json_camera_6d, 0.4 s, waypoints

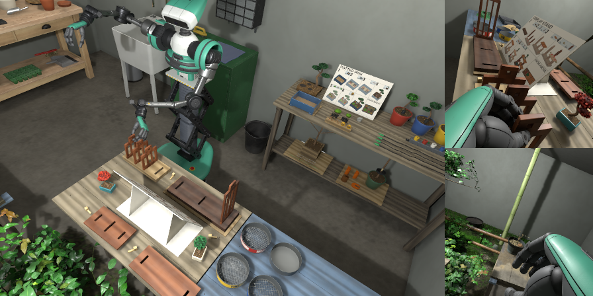R -805 -573 1578, -10 97 22, -56 13 -82, 29, tips 15 25 124, 21 69 125, 4 69 126, -12 70 122, -28 71 110. L -514 -55 1647, -54 84 -11, -80 -46 38, 5, tips 16 -39 125, 21 -58 122, 4 -58 126, -12 -69 122, -28 -72 109. Base. Camera 2112, 9 -72 -69
{"right": {"position": [-0.805, -0.573, 1.578], "rotation": [0.821, 0.200, -0.534, -0.562, 0.126, -0.817], "gripper": 0.029, "thumb": [0.015, 0.025, 0.124], "index": [0.021, 0.069, 0.125], "middle": [0.004, 0.069, 0.126], "ring": [-0.012, 0.070, 0.122], "little": [-0.028, 0.071, 0.110]}, "left": {"position": [-0.514, -0.055, 1.647], "rotation": [-0.267, -0.289, -0.920, -0.801, -0.464, 0.378], "gripper": 0.005, "thumb": [0.016, -0.039, 0.125], "index": [0.021, -0.058, 0.122], "middle": [0.004, -0.058, 0.126], "ring": [-0.012, -0.069, 0.122], "little": [-0.028, -0.072, 0.109]}, "base": [0.000, 0.000, 0.000]}

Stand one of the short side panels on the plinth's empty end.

{"right": {"position": [-0.805, -0.573, 1.578], "rotation": [0.821, 0.200, -0.534, -0.562, 0.126, -0.817], "gripper": 0.029, "thumb": [0.015, 0.025, 0.124], "index": [0.021, 0.070, 0.125], "middle": [0.004, 0.070, 0.126], "ring": [-0.012, 0.070, 0.122], "little": [-0.028, 0.071, 0.110]}, "left": {"position": [-0.512, -0.068, 1.635], "rotation": [-0.267, -0.289, -0.920, -0.802, -0.463, 0.378], "gripper": 0.000, "thumb": [0.017, -0.064, 0.115], "index": [0.021, -0.048, 0.118], "middle": [0.005, -0.049, 0.122], "ring": [-0.012, -0.069, 0.122], "little": [-0.028, -0.072, 0.109]}, "base": [0.000, 0.000, 0.000]}
